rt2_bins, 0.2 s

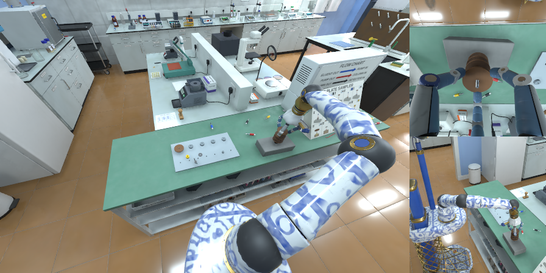R 545 -339 154, 15 1 -99, 34 94 6, 51, tips 0 -34 146, 29 17 146, -30 17 146. Base. Camera 19 143 731, 67 -7 -74, -10 -99 0

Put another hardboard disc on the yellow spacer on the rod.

0 129 128 120 128 128 128 190 128 128 128 128 128 128 128 128 128 128 128 128
